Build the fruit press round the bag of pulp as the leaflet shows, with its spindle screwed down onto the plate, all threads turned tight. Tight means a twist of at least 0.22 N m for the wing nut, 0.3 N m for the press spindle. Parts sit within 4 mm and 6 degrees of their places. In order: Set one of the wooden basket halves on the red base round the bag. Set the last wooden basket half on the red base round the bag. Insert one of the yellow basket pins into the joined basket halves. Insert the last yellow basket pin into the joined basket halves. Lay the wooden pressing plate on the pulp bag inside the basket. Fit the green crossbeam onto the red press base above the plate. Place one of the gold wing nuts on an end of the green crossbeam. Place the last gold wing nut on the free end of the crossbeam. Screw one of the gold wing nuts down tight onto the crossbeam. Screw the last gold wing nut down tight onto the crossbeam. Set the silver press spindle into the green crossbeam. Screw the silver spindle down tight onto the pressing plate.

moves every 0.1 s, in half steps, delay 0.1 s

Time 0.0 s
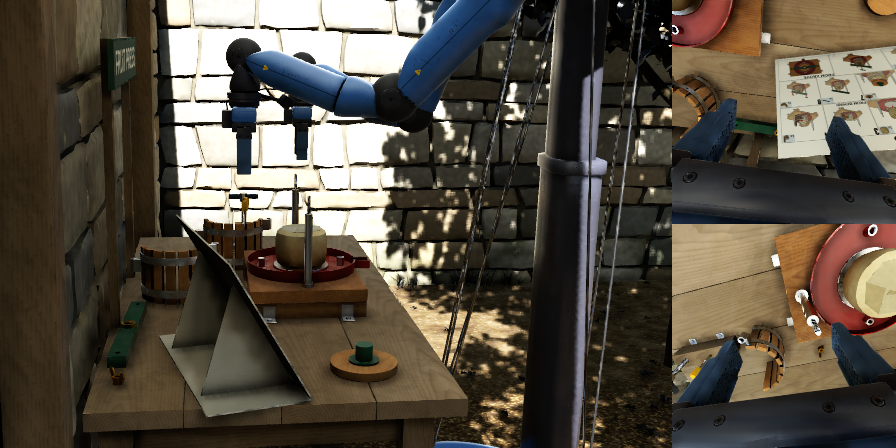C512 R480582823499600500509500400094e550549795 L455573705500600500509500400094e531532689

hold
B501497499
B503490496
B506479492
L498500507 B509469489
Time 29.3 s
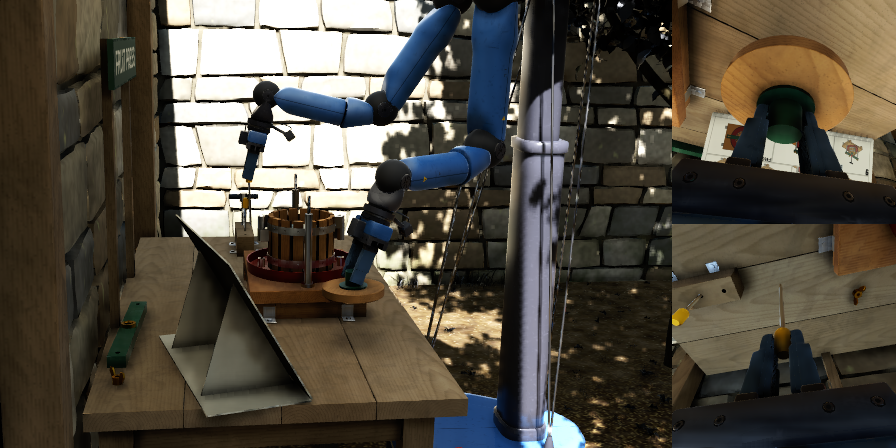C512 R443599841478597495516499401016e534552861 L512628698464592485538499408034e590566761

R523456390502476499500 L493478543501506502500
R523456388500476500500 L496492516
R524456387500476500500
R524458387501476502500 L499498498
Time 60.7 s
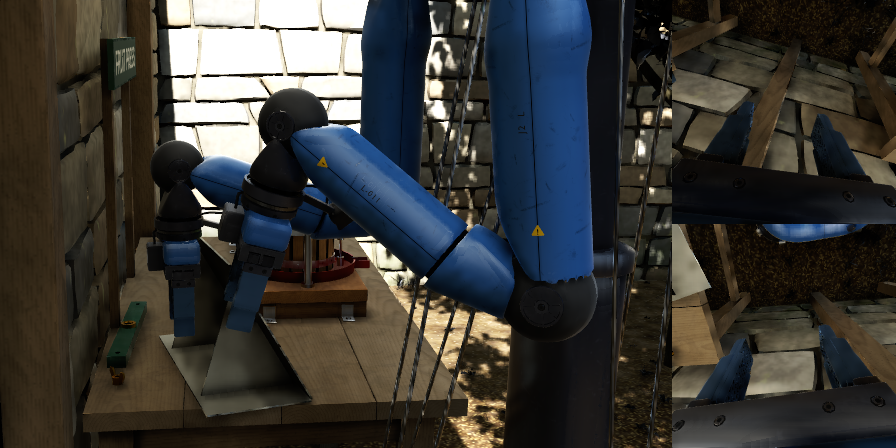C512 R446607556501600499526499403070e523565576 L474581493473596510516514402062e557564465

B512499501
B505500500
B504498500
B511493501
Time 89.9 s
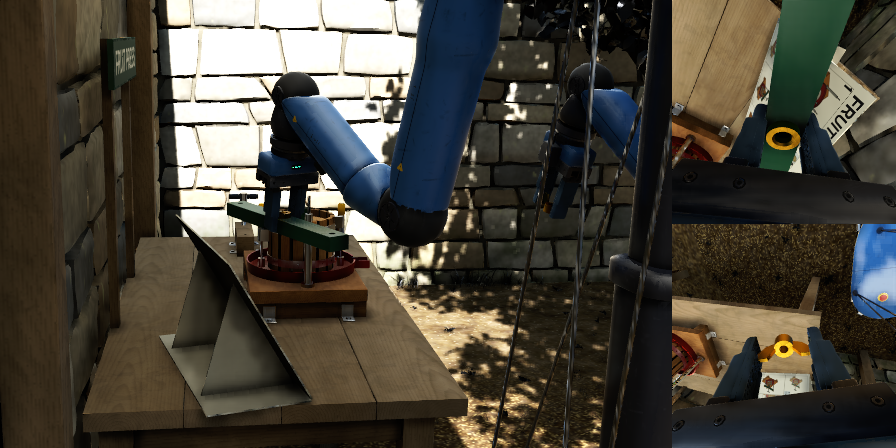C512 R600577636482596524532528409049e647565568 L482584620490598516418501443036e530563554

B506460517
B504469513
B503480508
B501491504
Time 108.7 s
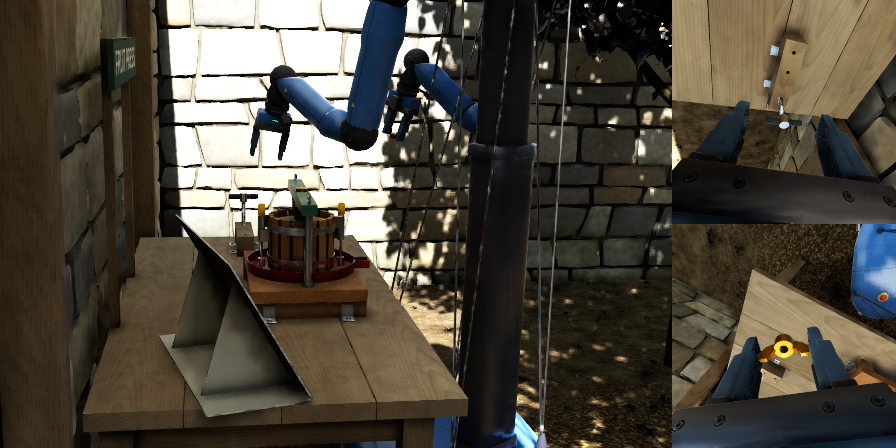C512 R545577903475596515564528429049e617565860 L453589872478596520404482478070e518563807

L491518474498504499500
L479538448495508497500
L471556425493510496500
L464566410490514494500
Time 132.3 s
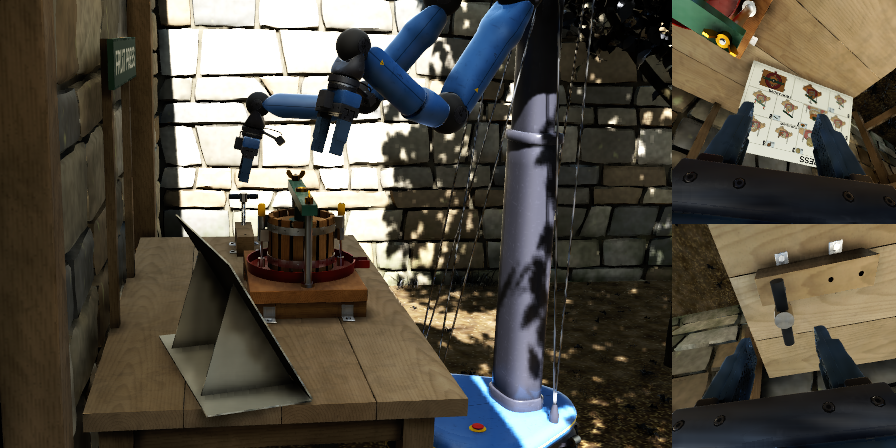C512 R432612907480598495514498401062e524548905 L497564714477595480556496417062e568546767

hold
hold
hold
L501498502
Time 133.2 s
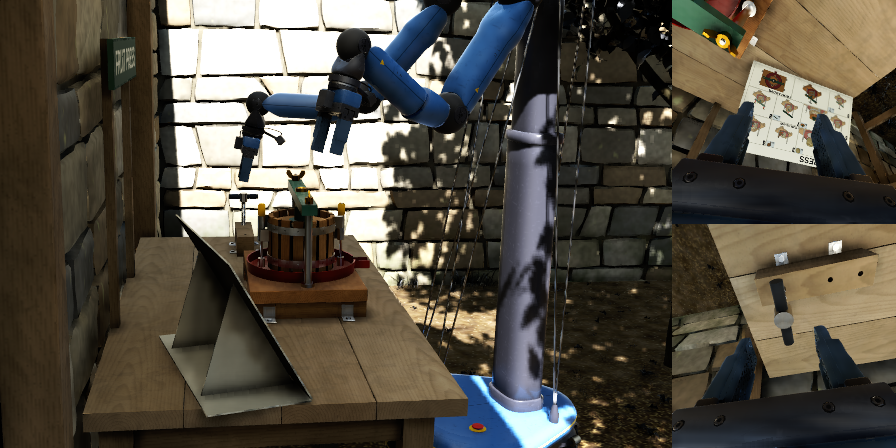C512 R433612906480598496514498401062e524548905 L497564714477595480556496417062e568546767

R499542498502500501500
R501550496
R499548498
R500544500501500502500
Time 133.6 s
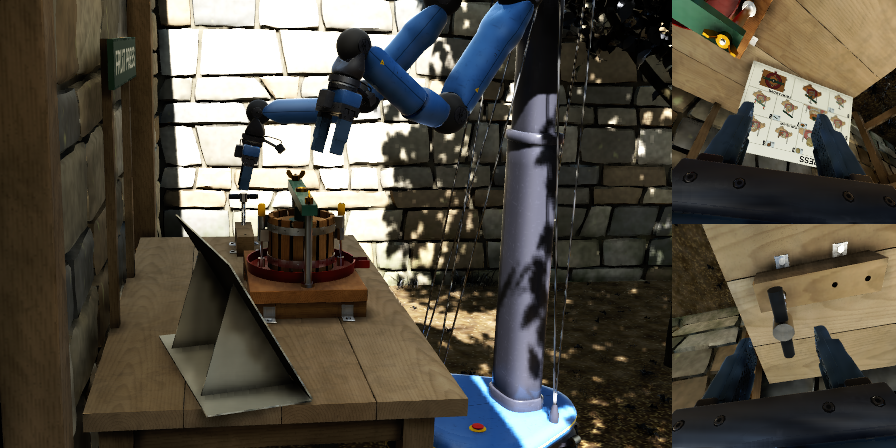C512 R433620906480598497514500401062e523547904 L497564714477595480556496417062e568546767

R500536500
R502520499
hold
R500500500
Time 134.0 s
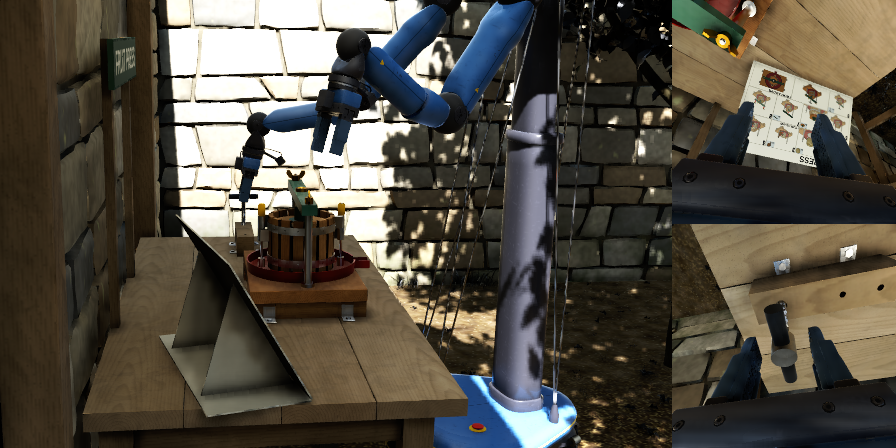C512 R433627906479598497514500401051e521545904 L497564714477595480556496417062e568546767

hold
hold
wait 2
R501498502500500500460
R501498502500500500460
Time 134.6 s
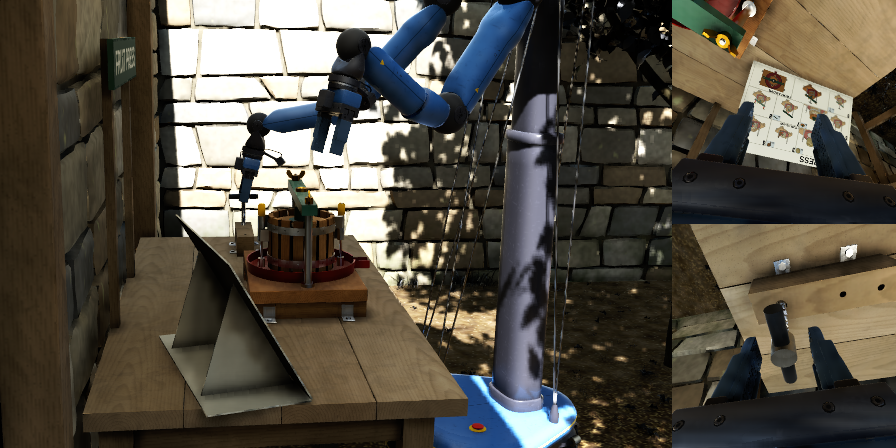C512 R433628906479598497514500401051e521545904 L497564714477595480556496417062e568546767

R500500500500500500460
hold
R500498500500500500465
hold
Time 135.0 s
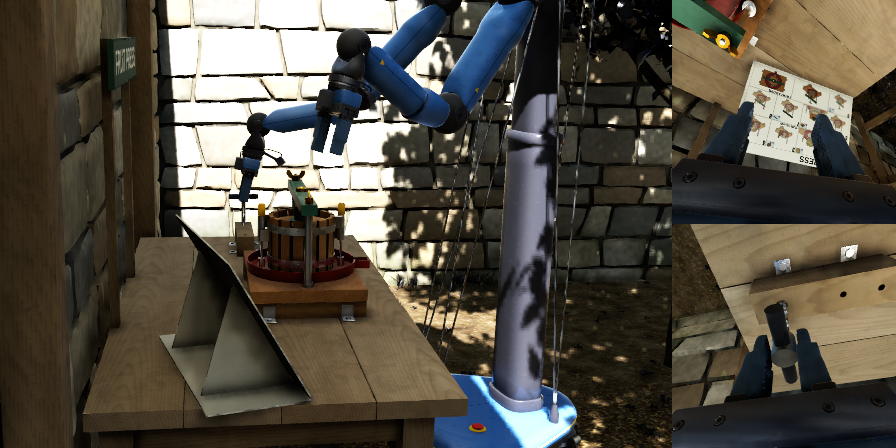C512 R433628906479598497514500401024e521545905 L497564714477595480556496417062e568546767

R500498500
hold
R500486500
R500464500
R502446499
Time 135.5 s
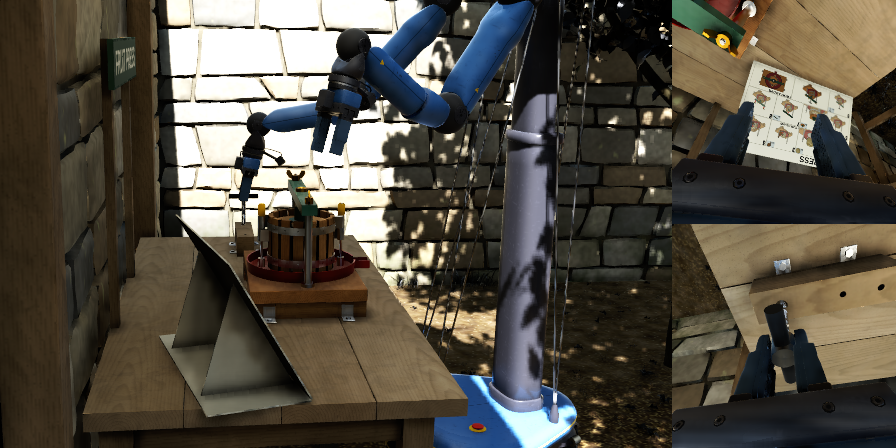C512 R432627906479598497514500401023e521546904 L497564714477595480556496417062e568546767

R502434499
R507432481500496500500
R517440450499490498500
R523444421499486498500
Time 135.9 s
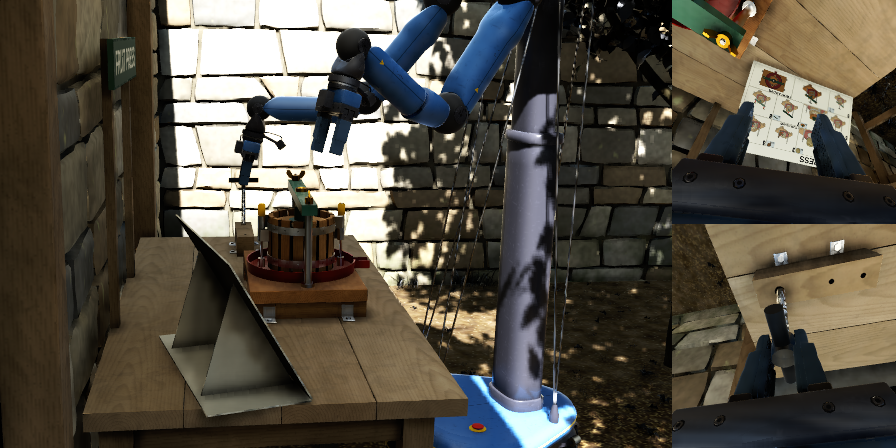C512 R433613904479598497516500401023e525549904 L497564714477595480556496417062e568546767

R531446402499484498500
R533446395498482499500
R535446395498480499500
R533446395498480501500
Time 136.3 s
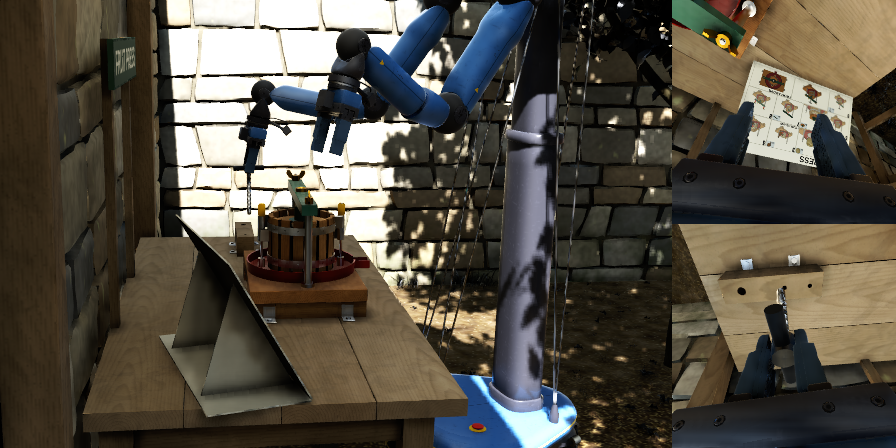C512 R439601884481598494527499404023e530551897 L497564714477595480556496417062e568546767

R531446396498480501500
R531446396499480502500
R532444393499480502500
R532444393499480502500
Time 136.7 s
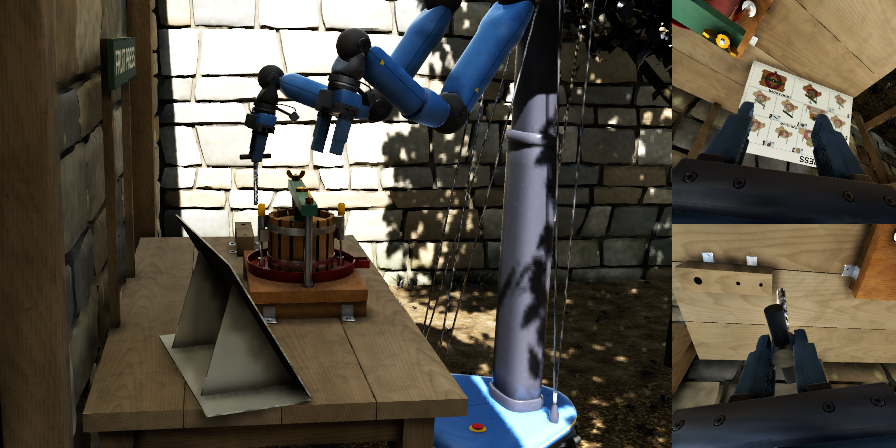C512 R446589861481598490542499409023e532552889 L497564714477595480556496417062e568546767

R533444395501480502500
R535446397501480502500
R535446395499480504500
R535448395499478504500
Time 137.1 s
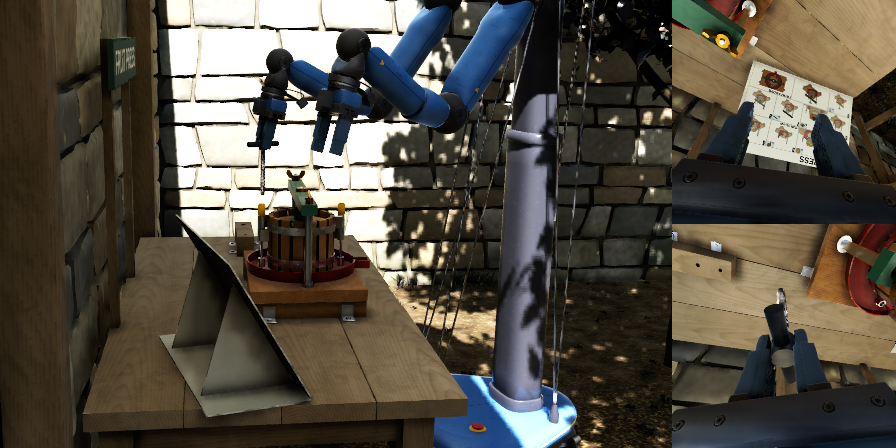C512 R454577837481597488555500417023e532549879 L497564714477595480556496417062e568546767

R537450396501478502500
R539452396501480502500
R541454395499480502500
R545460394500480500500
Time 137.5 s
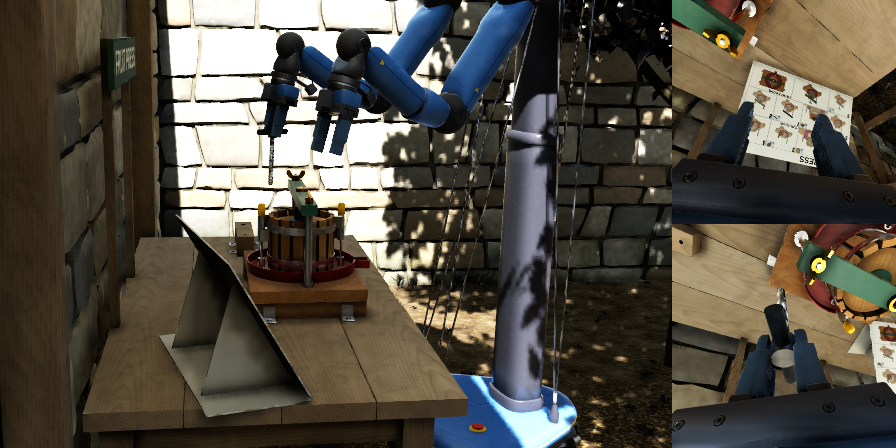C512 R462566814481597485568502427023e531544866 L497564714477595480556496417062e568546767

R551466394500478500500
R556474395499478498500
R559484398501480496500
R556492412500482494500
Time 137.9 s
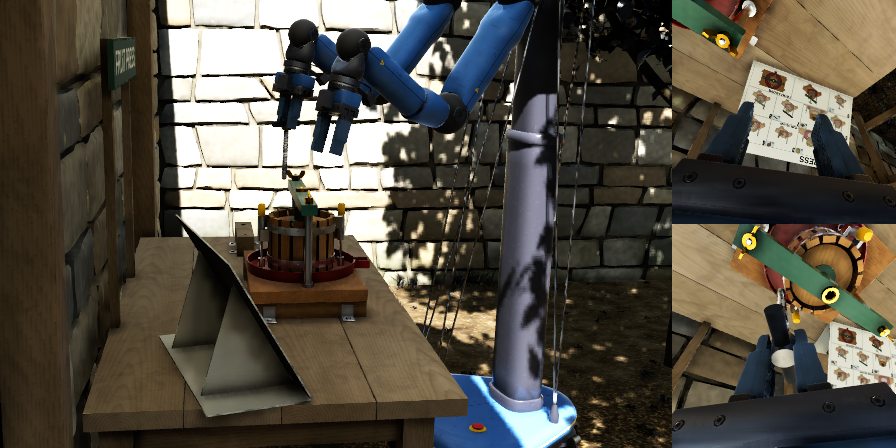C512 R473559790484597482579502439023e532536853 L497564714477595480556496417062e568546767

R546498435500486494500
R528500461499492496500
R512500484499496498500
hold
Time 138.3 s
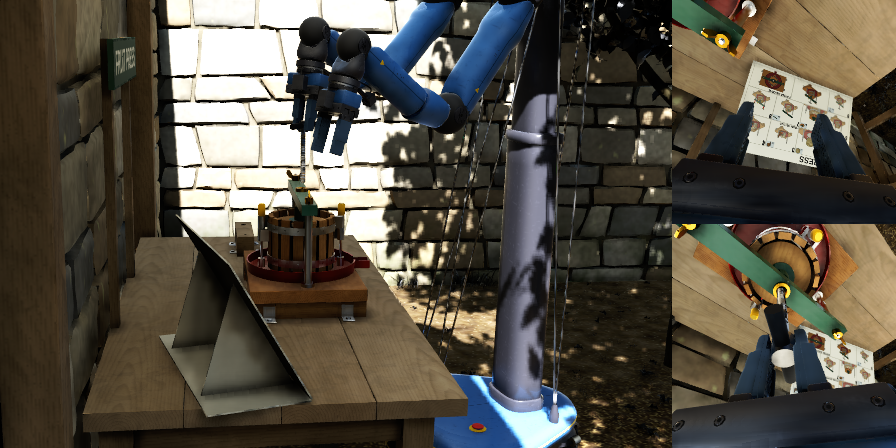C512 R483559774490598482585499447023e534530845 L497564714477595480556496417062e568546767

hold
hold
R501498502
hold
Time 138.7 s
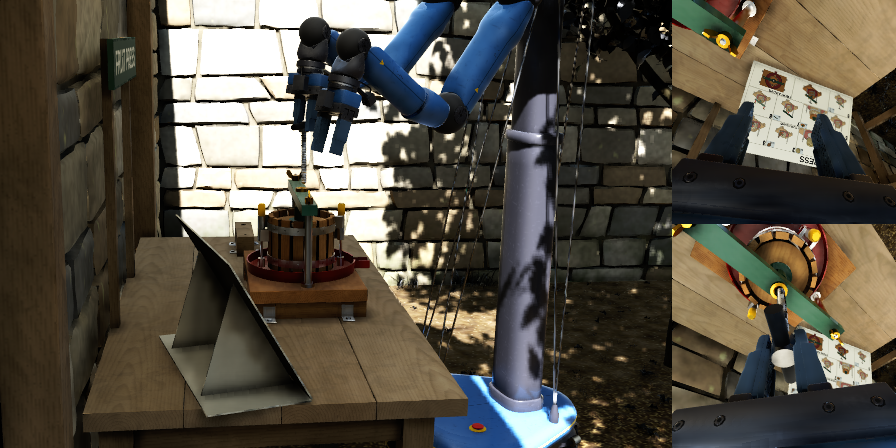C512 R483559774490598482585499448023e534530845 L497564714477595480556496417062e568546767

hold
R501496502
hold
R501498502
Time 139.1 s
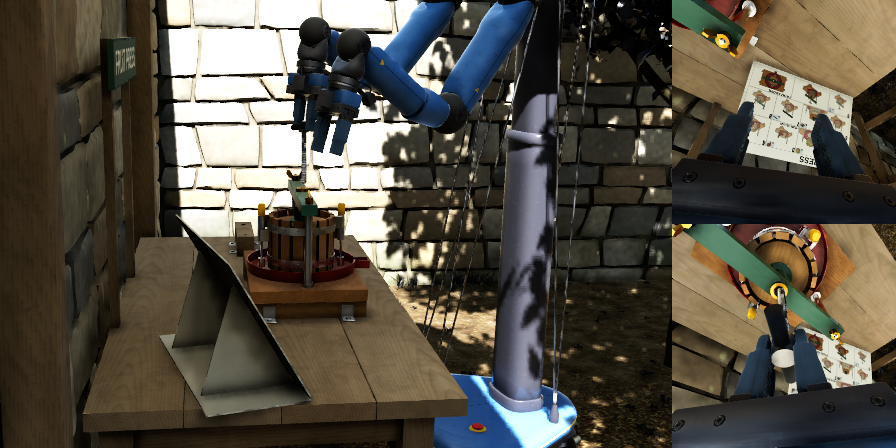C512 R483559774490598482585499448023e534530845 L497564714477595480556496417062e568546767

hold
hold
R498500499
R495502495501500502500
R495506497
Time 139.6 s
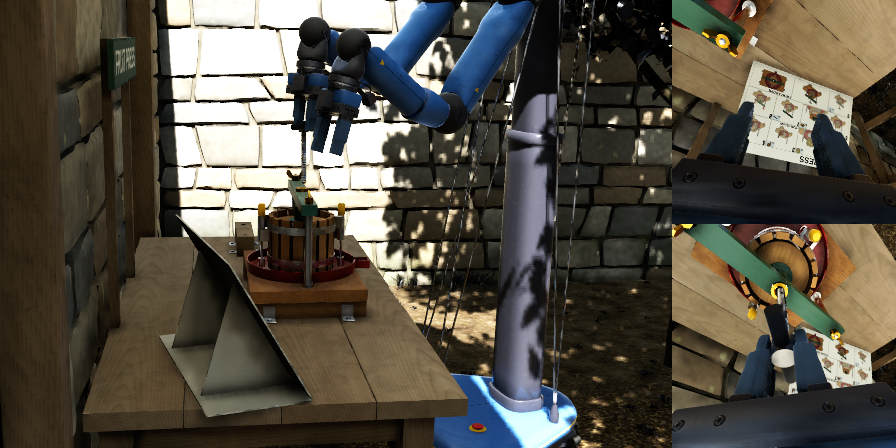C512 R483559774490598482585499448023e534530845 L497564714477595480556496417062e568546767

R499508498
R500508500
R500508500
R501508502
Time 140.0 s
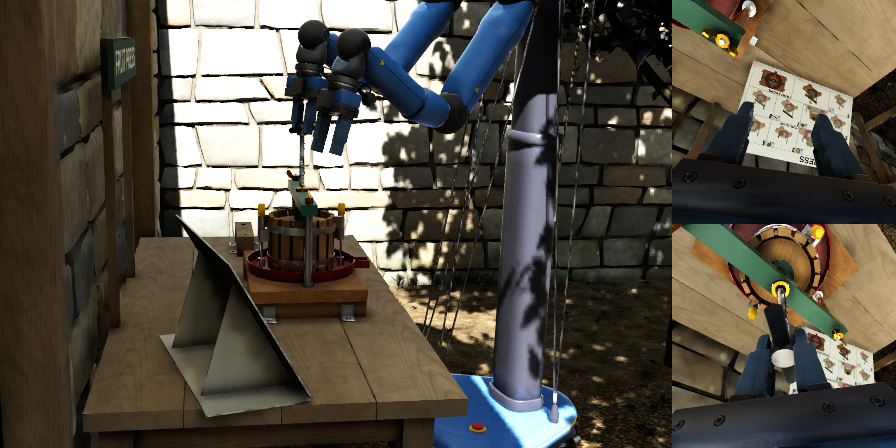C512 R482561774490598482585500448023e534529844 L497564714477595480556496417062e568546767

R502508501
R502508499
R500508500
hold
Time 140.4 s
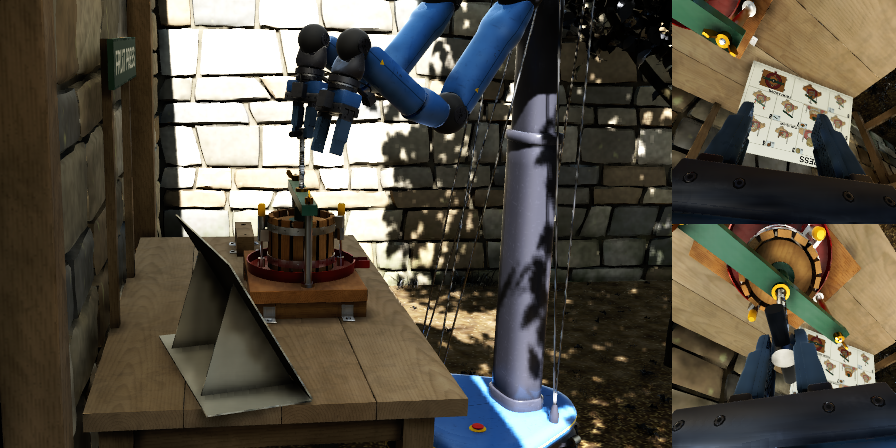C512 R482563774490598482585499448023e534530845 L497564714477595480556496417062e568546767

hold
R500504500
hold
R500498500
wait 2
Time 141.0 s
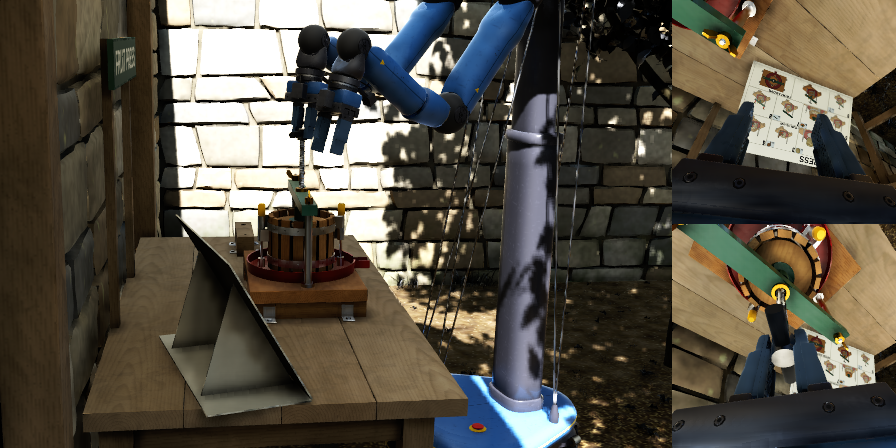C512 R482564774490598482585500448023e534530845 L497564714477595480556496417062e568546767

hold
R500500500500500500540
R500500500500500500540
R500500500500500500540
R500500500500500500540
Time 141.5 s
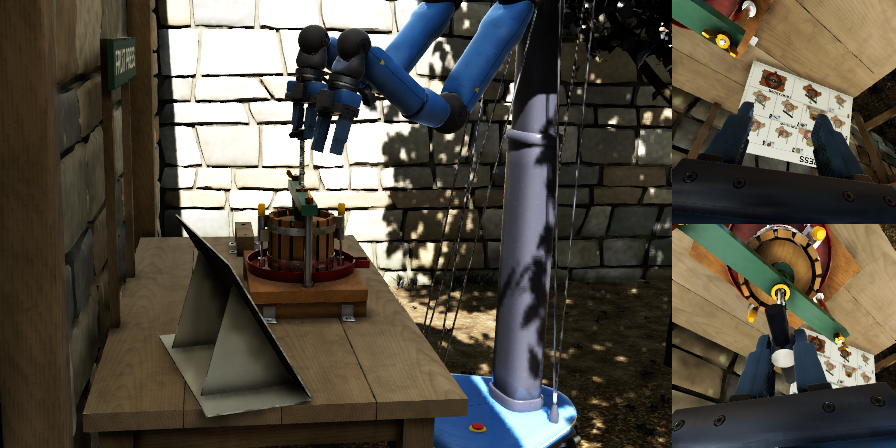C512 R482564774490598482585500448024e534530845 L497564714477595480556496417062e568546767

R500500500500500500540
R500500500500500500540
R501498502500500500526
R501498502
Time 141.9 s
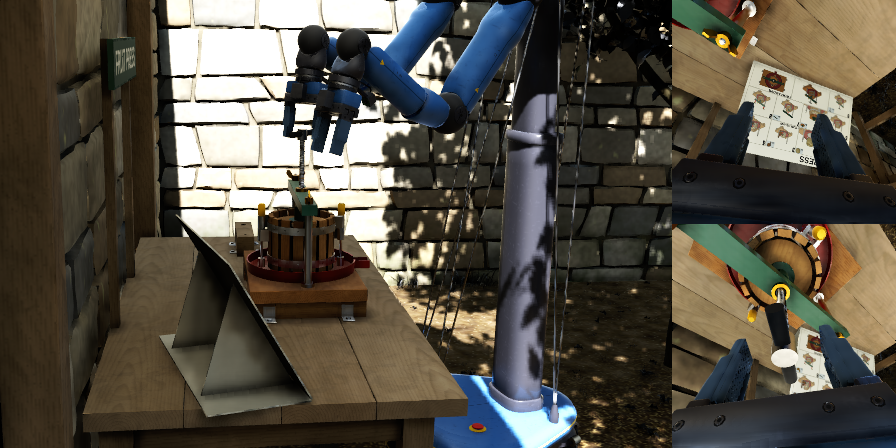C512 R482564773490598482585500448078e534530845 L497564714477595480556496417062e568546767

hold
hold
R484504509
R466508514
R457504489
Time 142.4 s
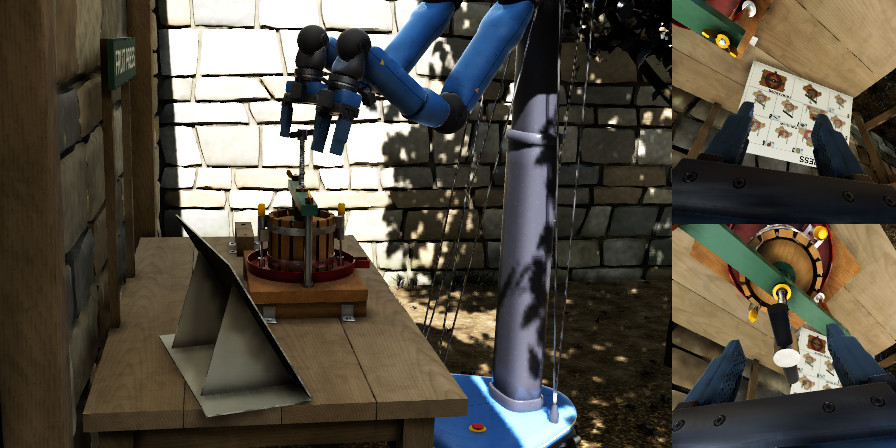C512 R481564774490598482585500448085e534530845 L497564714477595480556496417062e568546767

R453502465498500501500
R439500488
R431500528
R459500561
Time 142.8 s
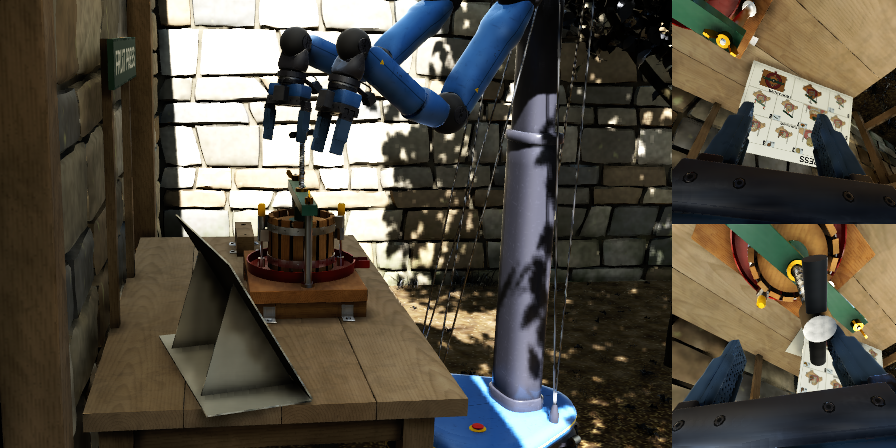C512 R470565772490598482585499448086e527520842 L497564714477595480556496417062e568546767

R502502581
R541504578
R566504558
R578504505 L502496501
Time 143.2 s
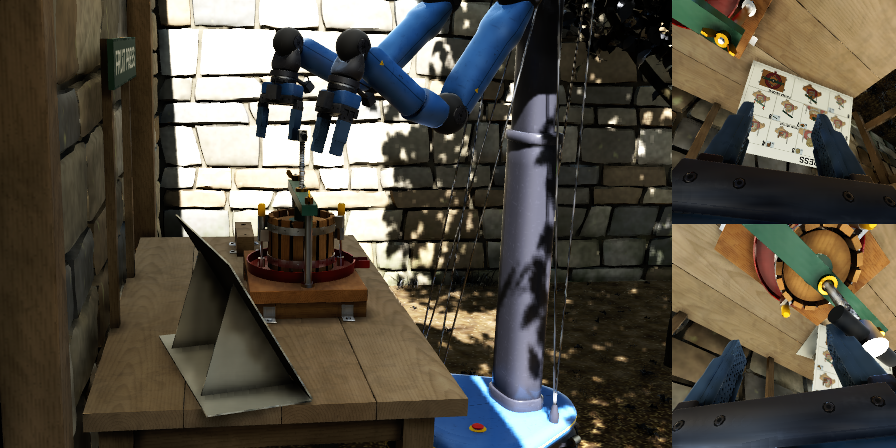C512 R468565786489598481585499447085e528531851 L497564714477595480556496417062e568546767

R570504453
R531502425
R486502419
R447502438500500500500
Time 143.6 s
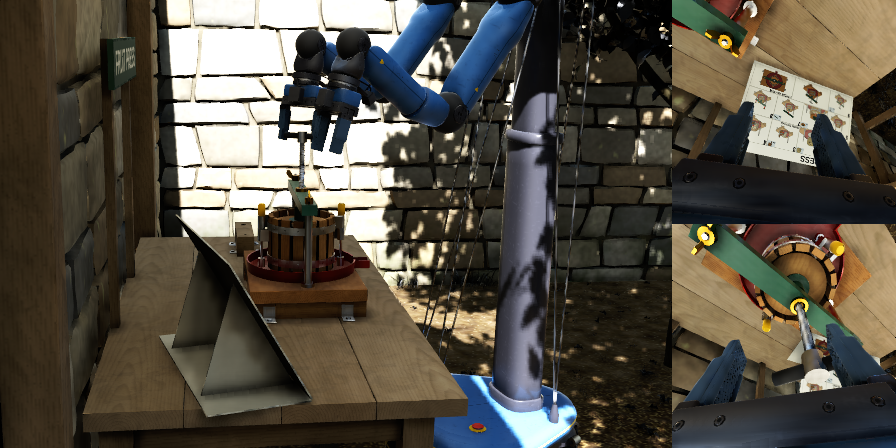C512 R480566780489598482585500448084e534534849 L497564715477595480556496417062e568546767

R427502469
R429500520
R449500562
R488502582
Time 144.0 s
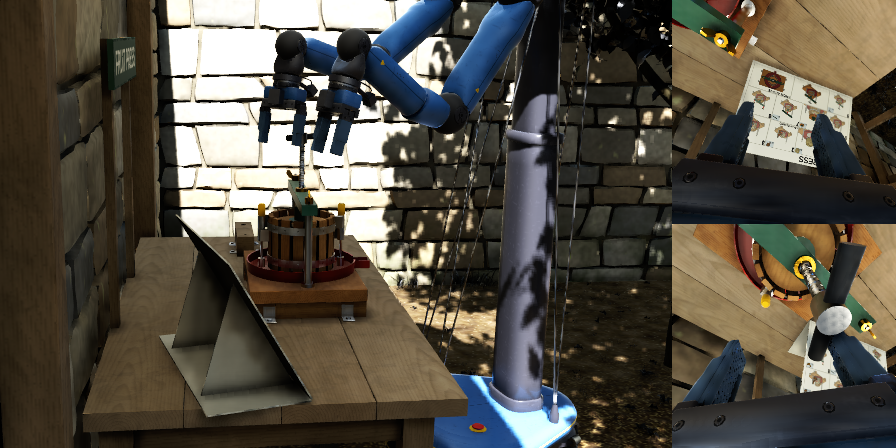C512 R467567773490598482585500448086e526520843 L497564713477595480556497417062e568546767

R528502579
R565504553
R583504514
R567504467
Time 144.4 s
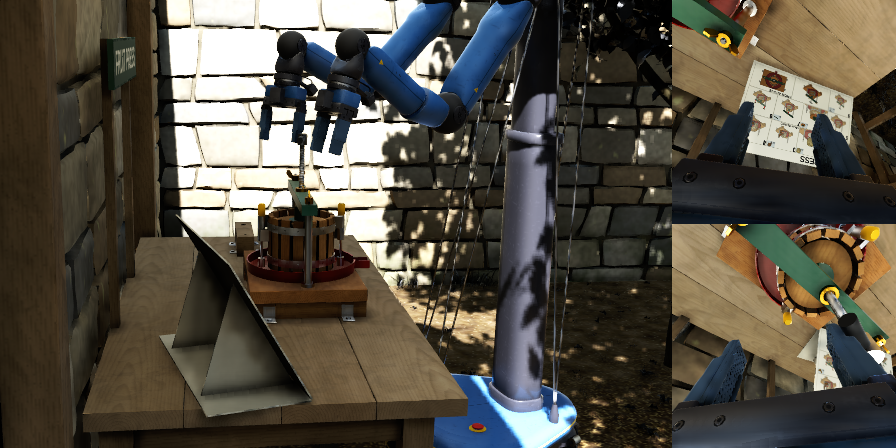C512 R470567787489598481585499447085e530534853 L497564714477595480556496417062e568546767

R537504432
R498502419
R463502427
R434502464
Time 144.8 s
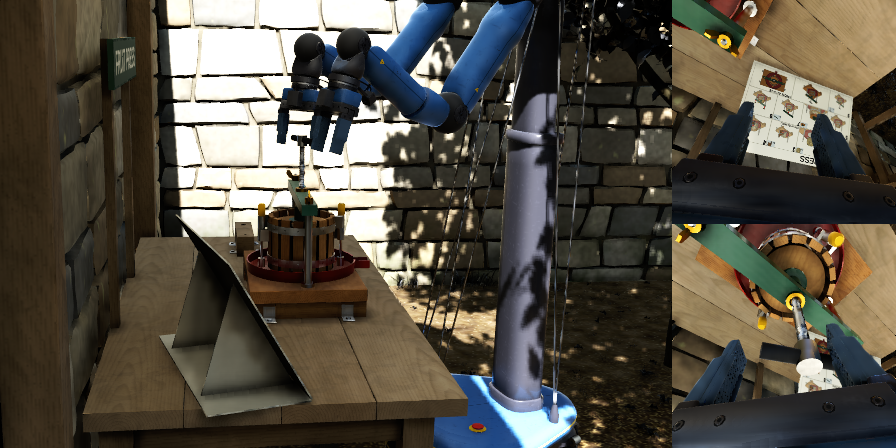C512 R478568776489598482585500448085e533531847 L497564715477595480556496417062e568546767

R422502509
R446500552
R483500582
R524504585
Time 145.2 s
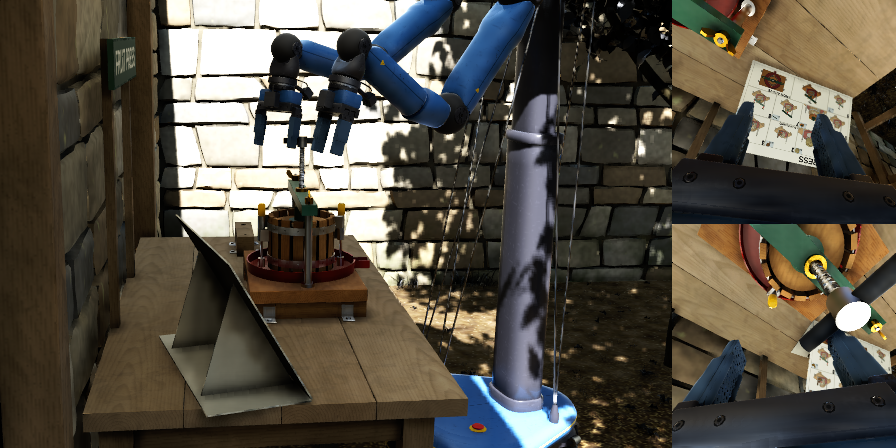C512 R465569775489598482585499448085e525522845 L497564713477595480556497417062e568546767

R555506572
R577504524
R580504475
R543504438
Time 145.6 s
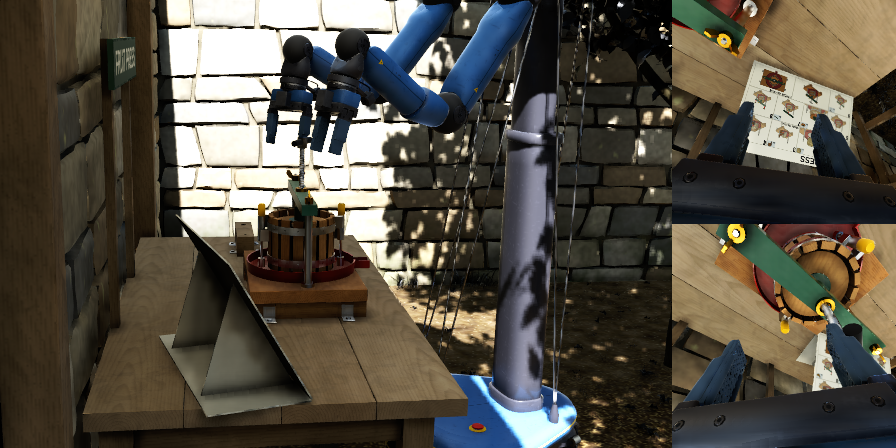C512 R474570788489598481585499447084e533537854 L497564715477595480556496417062e568546767

R500504419
R461502428
R438500449
R429500497
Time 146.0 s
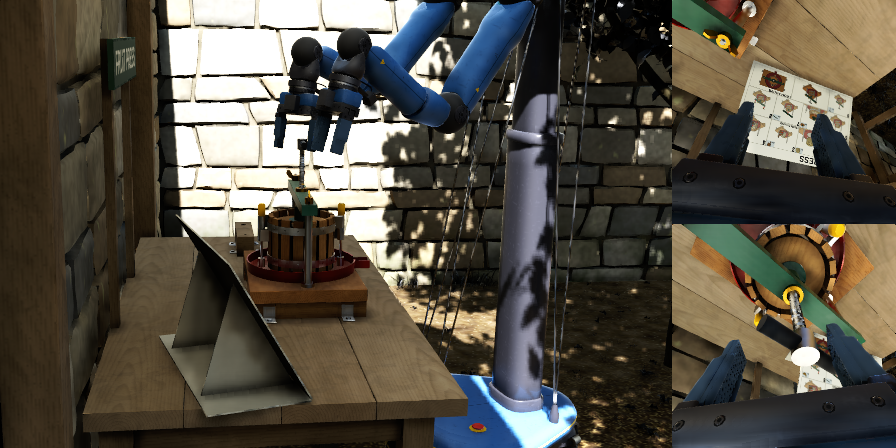C512 R476571773489598482585500448085e532528845 L498564714477595480556496417062e568546767

R434502546
R469504575
R515504583
R554506568
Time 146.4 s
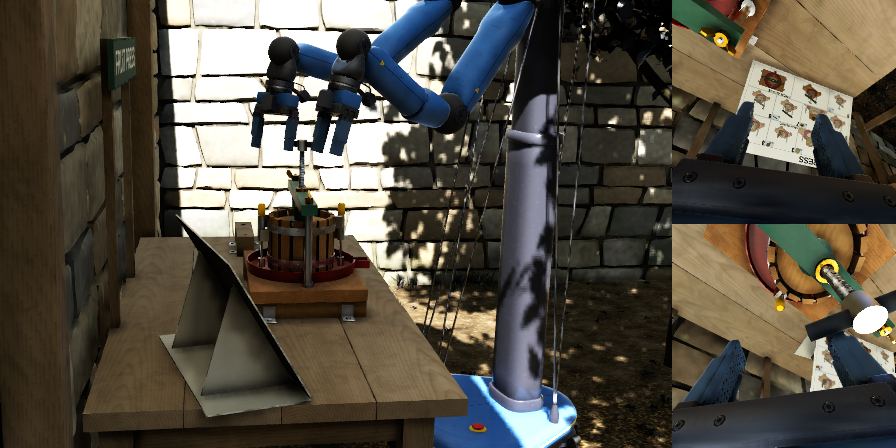C512 R464571778489598482585499448085e525524847 L497564714477595480556497417062e568546767

R576506541
R576504491
R558504446
R520504424
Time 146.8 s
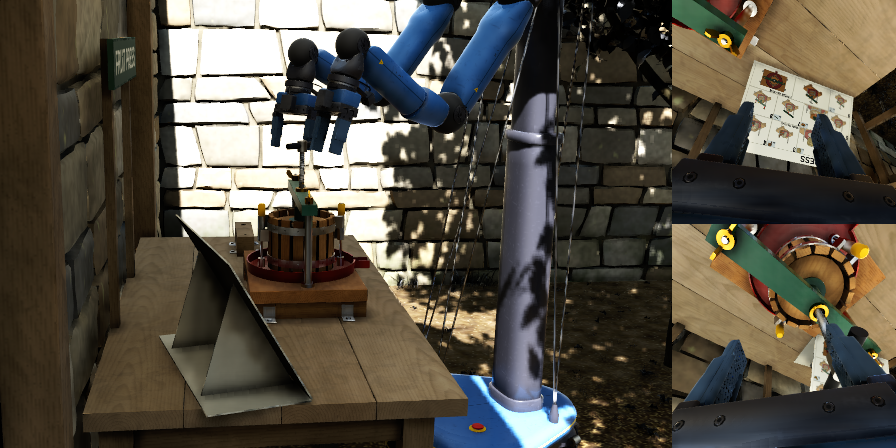C512 R476572786489598481585500447084e534538854 L497564715477595480556496417062e568546767

R478502423
R442502450
R421502487
R434502533
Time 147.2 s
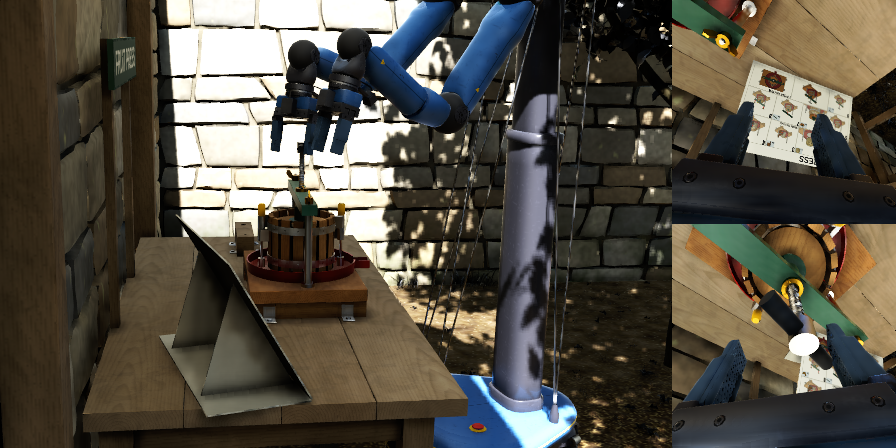C512 R474573772489598482585500448085e530525844 L498564714477595480556497417062e568546767

R462502571
R501504585
R539504580
R573504546
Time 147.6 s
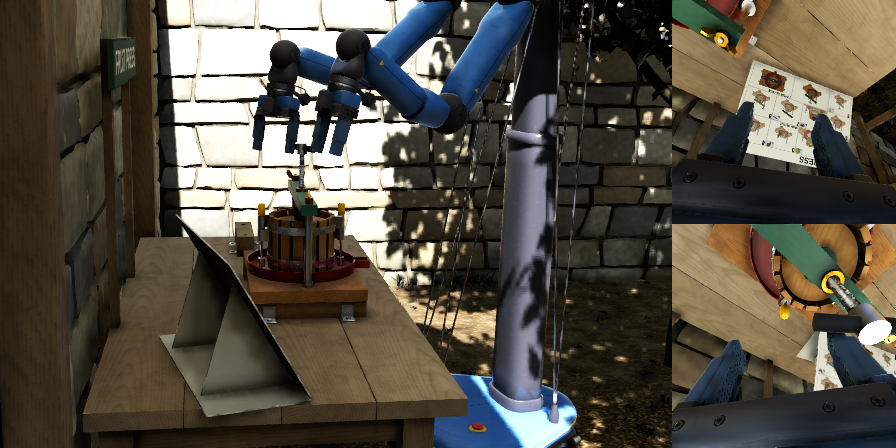C512 R465573782489598481585499447085e527529850 L497564714477595480556497417062e568546767

R590506502
R570506460
R536504436
R504502439
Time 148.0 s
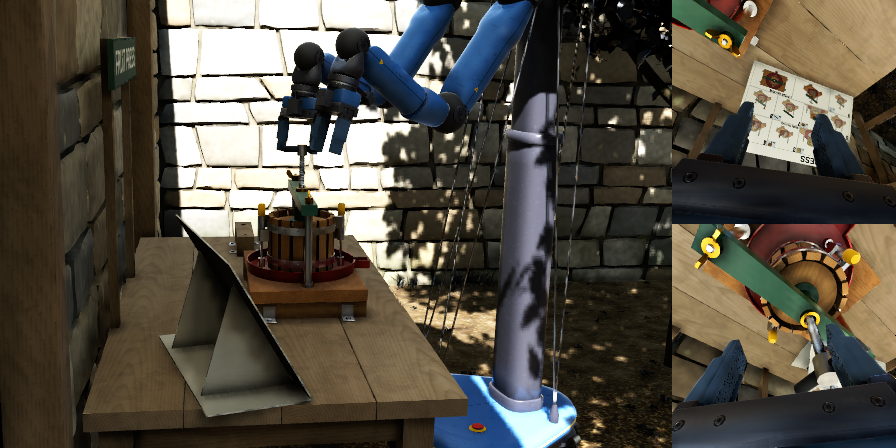C512 R480574785489598481585500447084e536539853 L497564715477595480556496417062e568546767

R486500456
R485498477
hold
hold
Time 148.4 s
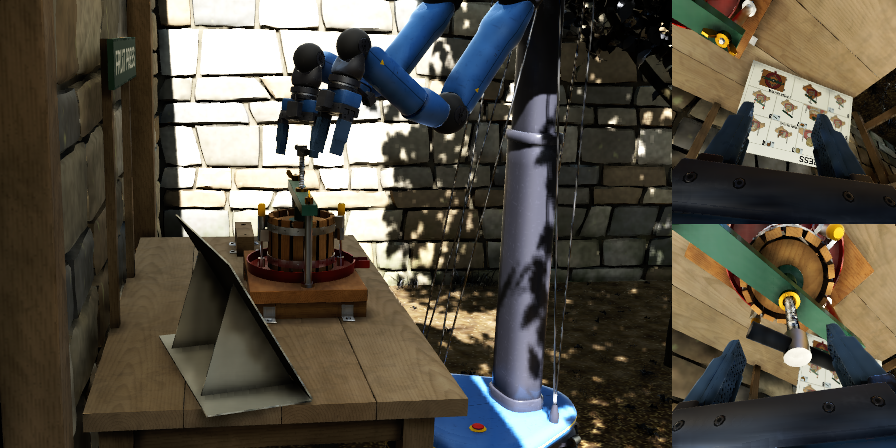C512 R479574774489598482585500448085e534531846 L497564714477595480556496417062e568546767

hold
R480500481
R460502461
R460500470
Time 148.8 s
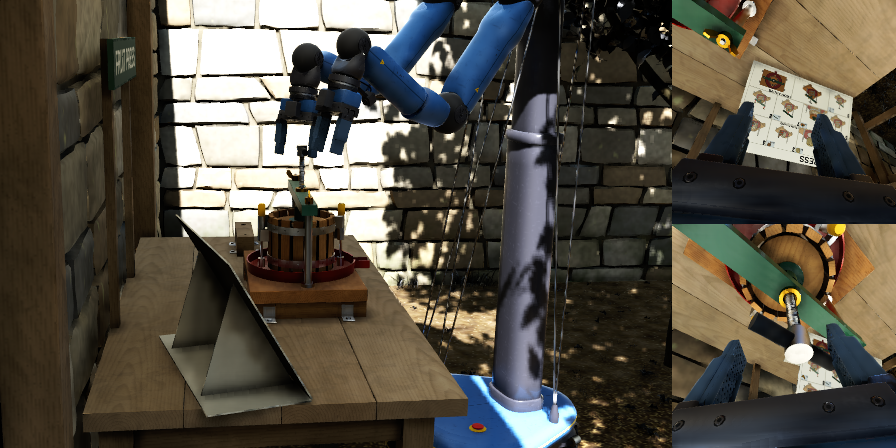C512 R477574773489598482585500448085e533529845 L498564714477595480556496417062e568546767

R472500489
R476500505
R474498511
R473498516
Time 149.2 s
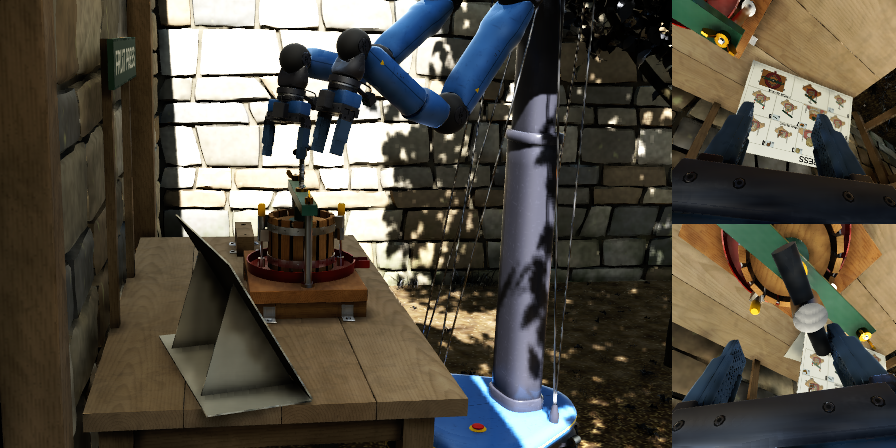C512 R471575768490598482586499448086e528520841 L498564714477595480556497417062e568546767

R474498518
R476498517
R478498517
R480498516501502502507
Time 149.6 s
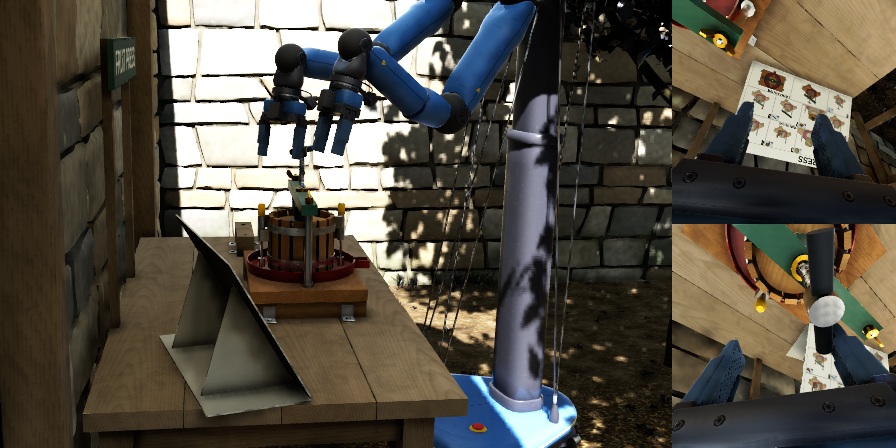C512 R469575769490598481586499448088e526518841 L498564713477595480556497417062e568546767

hold
hold
hold
hold
hold
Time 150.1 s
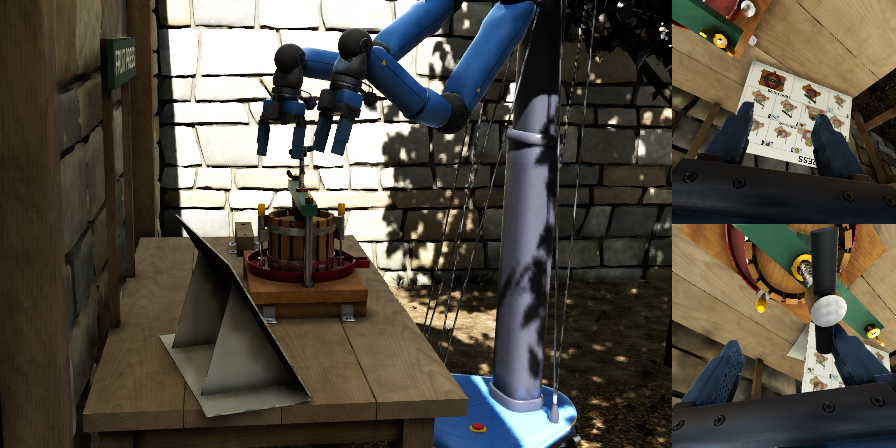C512 R468575769490598481585499448089e526518842 L498564713477595480556497417062e568546767

R494490508501500502510
R504476501
R508442498
R502410501
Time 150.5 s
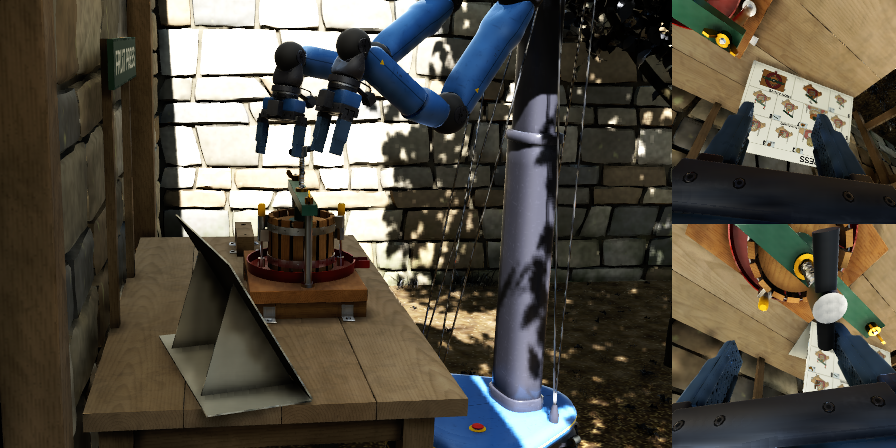C512 R468573770489598482585499447094e526519842 L497564714477595480556497417062e567546767

R497390505
R491386507502500499494
R488406508
R488434508
